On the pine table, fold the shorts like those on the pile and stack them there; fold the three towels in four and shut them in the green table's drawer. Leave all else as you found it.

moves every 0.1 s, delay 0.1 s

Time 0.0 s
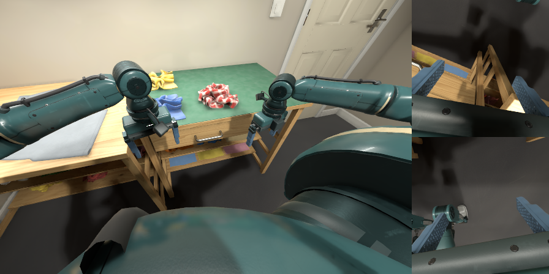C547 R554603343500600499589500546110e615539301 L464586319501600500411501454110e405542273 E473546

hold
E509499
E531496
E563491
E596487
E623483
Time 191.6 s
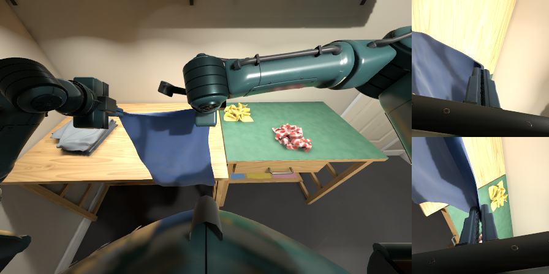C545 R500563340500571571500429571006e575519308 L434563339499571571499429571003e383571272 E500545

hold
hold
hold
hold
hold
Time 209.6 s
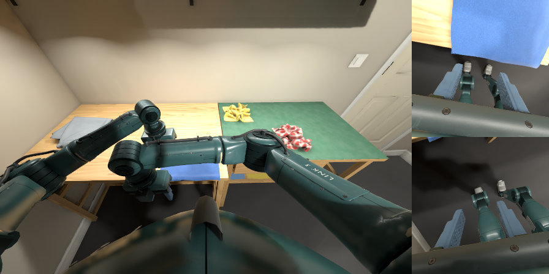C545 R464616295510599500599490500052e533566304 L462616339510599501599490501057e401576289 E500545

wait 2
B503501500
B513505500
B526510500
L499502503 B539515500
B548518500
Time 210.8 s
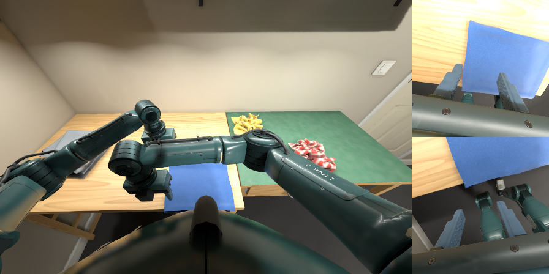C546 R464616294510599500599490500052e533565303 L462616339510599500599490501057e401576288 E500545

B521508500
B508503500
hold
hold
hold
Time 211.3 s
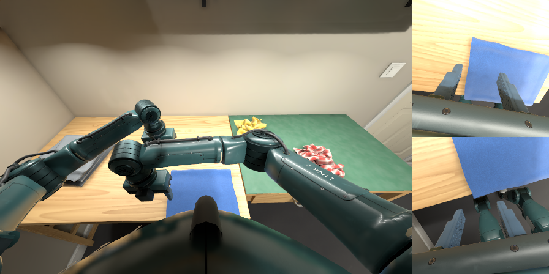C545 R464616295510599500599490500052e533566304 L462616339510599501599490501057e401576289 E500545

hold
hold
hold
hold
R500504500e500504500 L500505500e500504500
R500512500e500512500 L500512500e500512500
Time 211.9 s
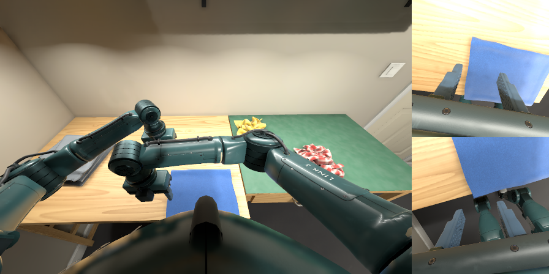C545 R464616295510599500599490500052e533566304 L462616339510599501599490501057e401576289 E500545

R500519500e500519500 L500519500e500519500
R500524500e500523499 L500524500e500522499
R500525500e500522499 L500525500e500522499
R500523500e500521500 L500523500e500521500
R500521500e500521500 L500521500e500521500
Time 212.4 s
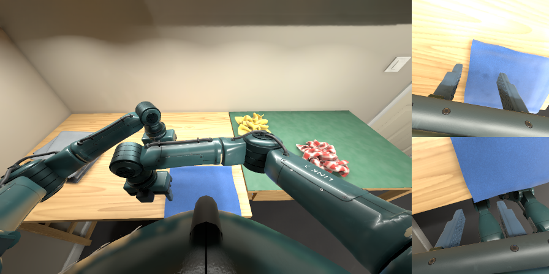C545 R464618295510599500599490500052e533568303 L462618339510599501599490501057e401578289 E500545

R500519500e500520500 L500519500e500520500
R500520500e500520500 L500519500e500520500
R500519500e500520500 L501518500e500520501
R500514500e500518501 L500514500e500518502
R500506500 L500506500e500510501
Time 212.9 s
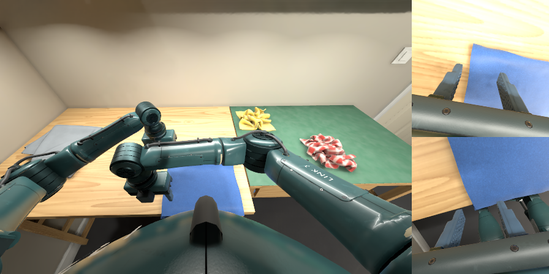C545 R464617295510599500599490500052e533567304 L462617339510599500599490501057e401577289 E500545

hold
hold
hold
hold
R500503499 L501504501
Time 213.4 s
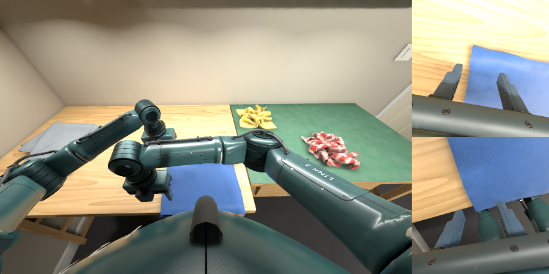C545 R464616295510599500599490500052e533566304 L462616339510599501599490501057e401576289 E500545

R500507498 L501507502500500500496
R500511497500500499500 L502510503500500499500
R500514497500500499497 L502512503
R500515497 L502514503500501499500
R500515498500500499500 L502514503
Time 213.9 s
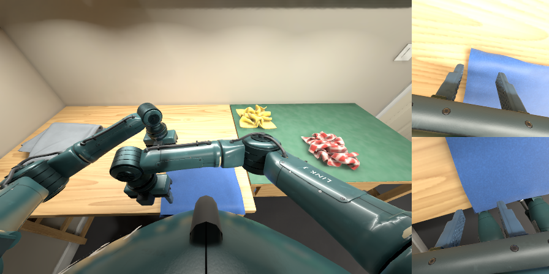C545 R464622293511599500599489500049e533569302 L462621340511599500599489501053e402578289 E500545

R501516499 L501514501
R500516500 L500515500500500500497
R500515500 L500515500
R500514499 L500515500
R500511500 L500511500
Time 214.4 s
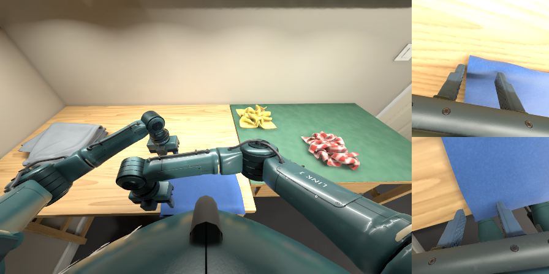C545 R464630293512599500599488500049e532572300 L463629341512599500599488500050e403580287 E500545

R500507501 L500506500
R500503500 L500503500
hold
hold
hold
R500501500 L500501500
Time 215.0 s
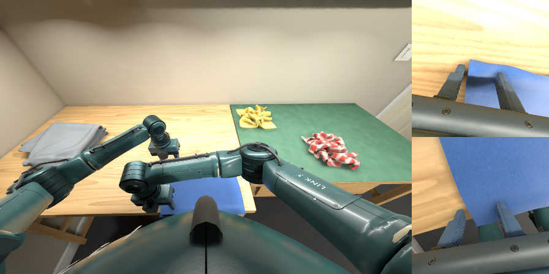C545 R464633293512599500599488500049e532573300 L463632341512599500599488500050e404581287 E500545

R500502500 L500502500
R501503500 L500503500
R501503500 L500504500
R500503500 L500504500
L500504500
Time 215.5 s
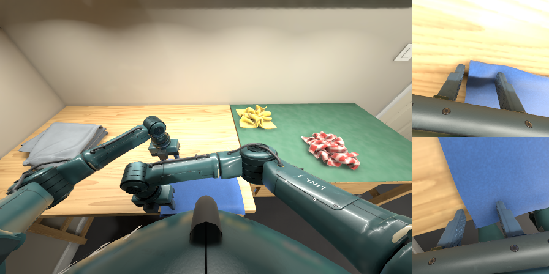C545 R464634293512599500599488500049e532574300 L463633341512599500599488500050e404581287 E500545

R500503500
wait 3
R501503500499500499494 L501504500499500499494
L501503500500500498500
R501502500500500498488 L501503500500500498492
R502502500500500498500 L502503500500500498500
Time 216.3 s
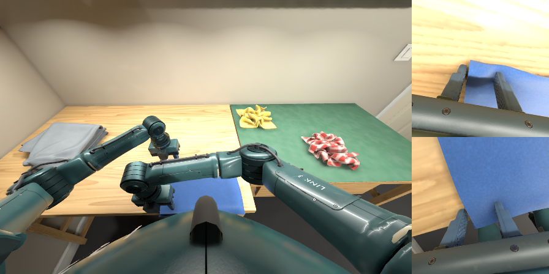C545 R465634293513599500599487500037e532573300 L463632341514599500599486500038e403581287 E500545

R502502500500500497490 L501503500500500497490
R502502500500500497490 L502504500500500497490
R501503501500500497494 L501504500499500497494
R501503500500500496500 L501504500499500496500
R501502500500500496493 L501503500500500496491
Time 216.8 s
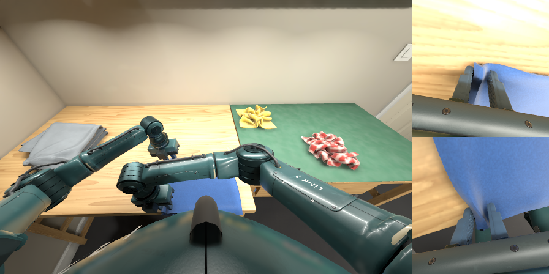C545 R465634293519598500598481500023e529573299 L464632341519598500598481501024e402582286 E500545

R501503500500500495500 L502504499500500495500
R501503500500500495493 L501504499500500495494
hold
R501503500500500499493 L501504500500500499493
R501503500500500499493 L501504500499500499494
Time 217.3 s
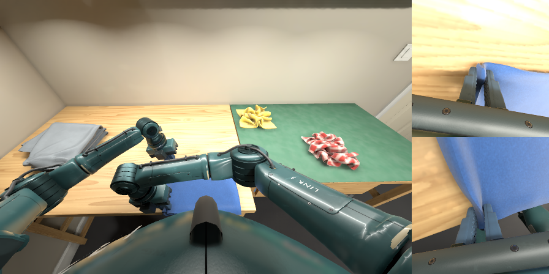C545 R466633293526597501597474500011e526572298 L464632341526597501597474500010e401583284 E500545

R500504500499500500497
L500504500
R500503500500500500495 L500503500500500501495
R500503500500500500500 L500504500
L500504500
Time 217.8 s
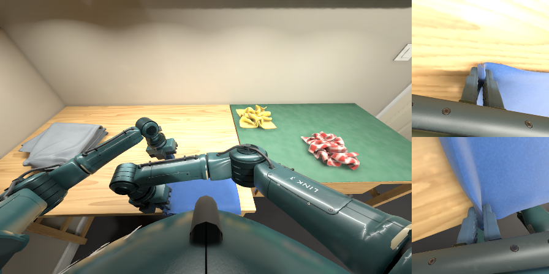C545 R466633293527596500596473500010e525572298 L464632341527596500596473501009e401583284 E500545

hold
R500503500
L500504500
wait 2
R502499500 L501500500
R504495500500500501500 L503496500
R506490500 L506491500500501501500
R507486500499500501500 L509486501
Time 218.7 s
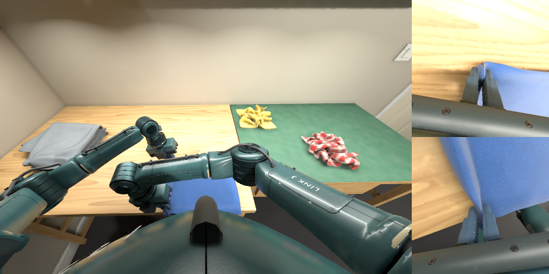C545 R467631293526597501597474500008e528571299 L465630341526597500597474501008e401582285 E500545

R509484500 L509484501500500501500
R510484500500500501500e512488510 L510483501500500501500
R511485500500500502500e513483512 L511484500500500502500
R512485500500500503500e515486511 L512486500500500503500
R513486500500500503500 L512487501500500503500
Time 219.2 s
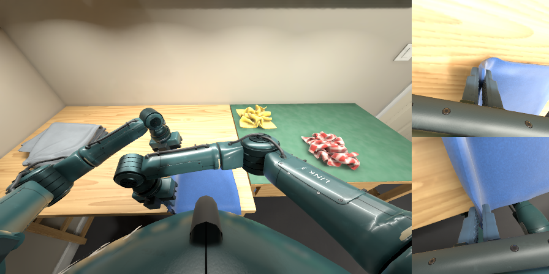C545 R472623293523597500597477501008e535565305 L471622341523597500597477500008e405580289 E500545

R513488500499500504500e519490509 L513488501500500504500
R513489500499500504500e520485510 L513488501501500505500
R514489500500501504500e520489508 L514489500500500505500
R515489499500500504500 L515489500500500504500
R515490499500500504500 L515490501500500504500
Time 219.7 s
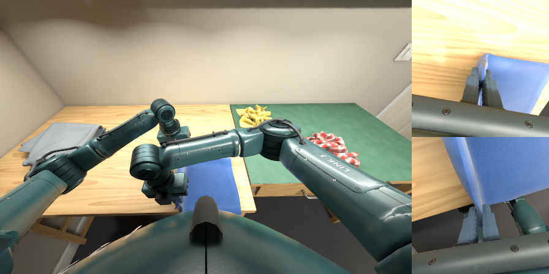C545 R480616293515599500599485500008e546560309 L478615341516599500599484500008e413577296 E500545

R515491500500500504500 L515492500500500505500
R515492500499500505500 L515492500500500505500
R516494500499500505500 L515493501500500504500
R517495500500500504500 L516495501501500505500
R517497500500500505500 L517497500501500506500e518488511
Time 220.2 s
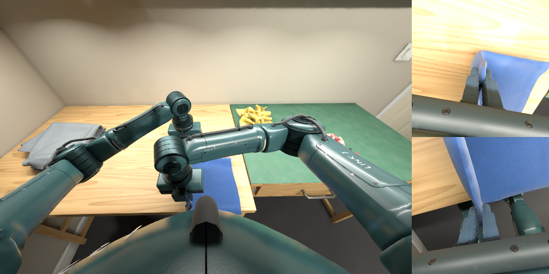C545 R489611293507600500600493501008e560559310 L487610341508600500600492500008e423574301 E500545

R517499500500500505500 L517498501500500505500e517484512
R518502499500500505500 L516501501500500505500
R517504499499500506500 L516504500500500506500
R516506500499500506500 L516506500500500507500
R516507500500500506500 L516507500500500506500
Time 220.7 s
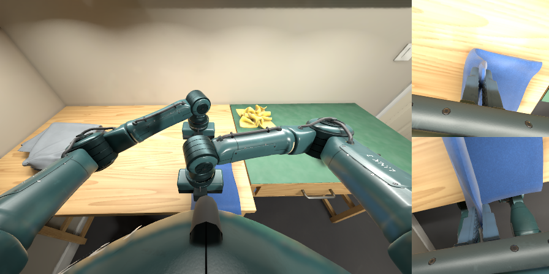C545 R498612293496600500600504501008e576561307 L496611341497600499600503500008e434569306 E500545

R516508500500500506500e529511487 L515508500501500506500
R516510500500500506500 L515509500501500506500
R515510501500500506500 L515510500500500506500
R515510500500500505500 L514510501500500506500
R514511500500500506500 L514510501501500506500
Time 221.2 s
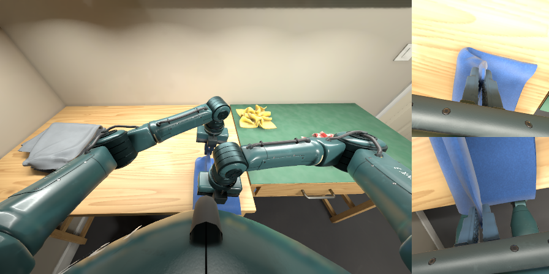C545 R507617293485599500599515501008e591566300 L505616341486599499599514500008e447568307 E500545

R514511500500500506500 L514511500501500506500
R514512500500500506500 L513512500500501506500
R512512501500500506500 L512512500500501506500
R512513501500500506500 L511512500500500506500
R511513500500500506500 L510512501501500506500
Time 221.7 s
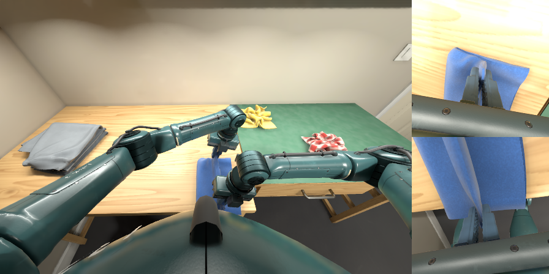C545 R514623293474597500597526501008e605568289 L512623341475597499597525500008e461568305 E500545

R508510500500500505500 L508510501501500505500
R505507500 L505506500
R502503500500500501500 L502503500500500501500
hold
R500500500
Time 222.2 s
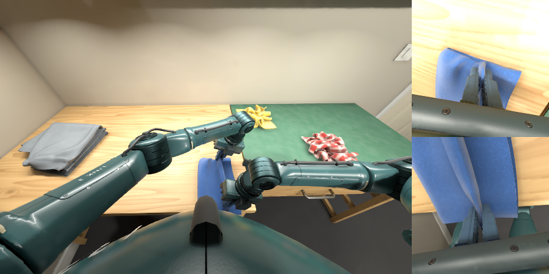C545 R518627293469595500595531501008e609568285 L515626341469595500595531500008e468567303 E500545

hold
hold
R500501500 L501501500
R501502500 L503502500
R503503499 L505503501
R503503499 L506503501
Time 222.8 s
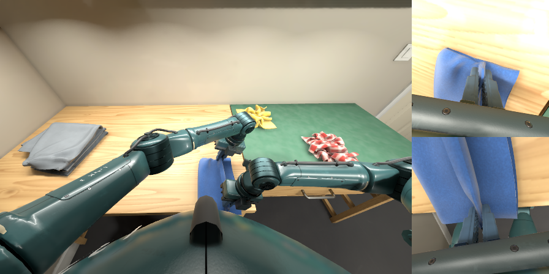C545 R518628293469595500595531501008e610569285 L517627341469595499595531500008e469567302 E500545

R502503499 L505502501
R502502499499501500500 L503502501501500500500
hold
hold
hold
R502500499500499500503 L502499501500500500503
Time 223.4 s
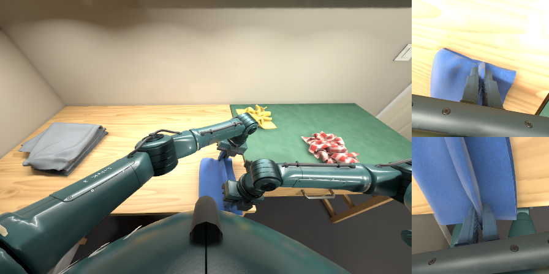C545 R519629293469595500595531500008e610569284 L518628341469595500595531500008e471567302 E500545

R503499499500499500514 L504499501500500500514
R504498500 L504498500
R504498501500500501513 L504498500500500500513
R504498501 L504498500
R504498500500500500513 L504498500500500500514
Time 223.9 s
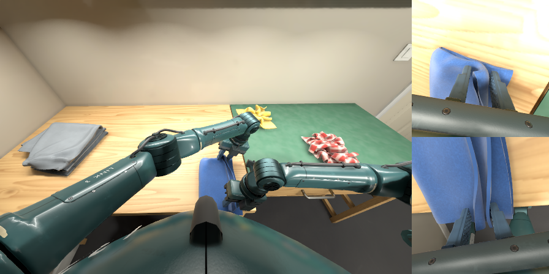C545 R521628293468595499595532500033e612568282 L520627341469595500595531500033e474566301 E500545

R503498500 L504498500
R503498500 L504498500
R503499500
R501500500
hold
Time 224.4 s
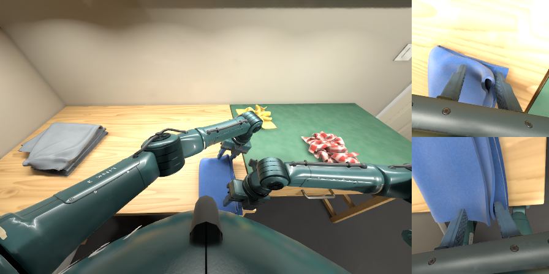C545 R522627293468595499595532500044e613567281 L522626341469595500595531500044e476565300 E500545

hold
R503499500500501492510 L503500500500500492510
R506497500500501484520 L506499499500500484520
R505496500500500481500e473496528 L505497500500500482500
R506496500500500481520 L506496499500500482519
R506495500500500483500 L506496499500500484500
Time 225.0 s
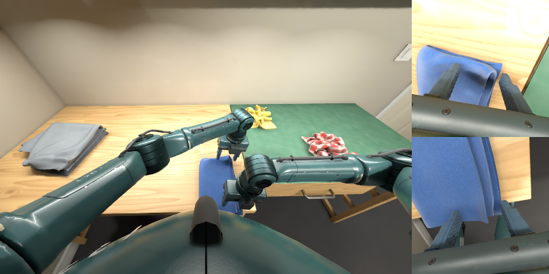C545 R525626293494600500600506500072e603566292 L524625341495600500600505500073e462570304 E500545

R506496500500500487512 L505497500500500487511
R506497500500500493500 L506498500499500493500
R505499500 L505499500499500498500
R503500500 L504500500
L501500500
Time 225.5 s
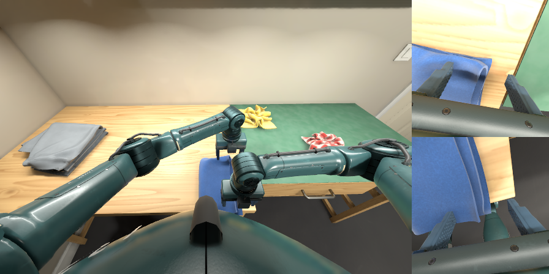C545 R528625293507600500600493500084e599565295 L527624341507600500600493500084e458572304 E500545

hold
hold
R500492500 L500492500
R500483500 L500483500
R500474500 L499474500
R500469500500499499497 L497469500500499500497
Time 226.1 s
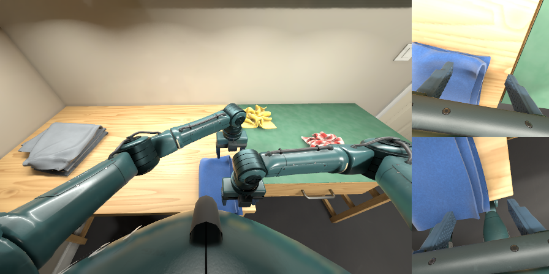C545 R528620293507600500600493500084e599562296 L527619341507600500600493500084e457570305 E500545

R500471500500495500500 L495471500500496500500
R501477500499492500500 L493477500500492500494
R504483500499488500500 L491484500500488501500
R506487501499486501500 L489488499499486501497
R509490502500485501491 L485490497499485501500
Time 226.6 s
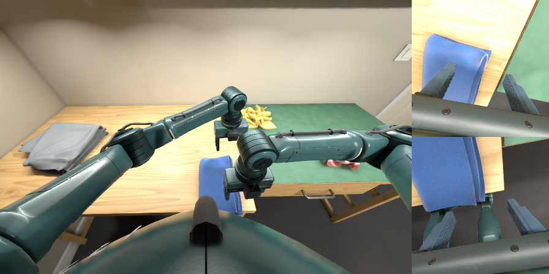C545 R529606293506600500599494515081e601556297 L523606341506600501599494515074e453566307 E500545

R512491503500484501489 L481491496499484501496e483499503
R514491503499484501500 L478492496500484501500e478496504
R517491503499485500496 L475492496500485501496e474493504
R520492504500485500500 L472493495499485501500e470490503
R522493505500485501497 L469494494499485501496e467486503
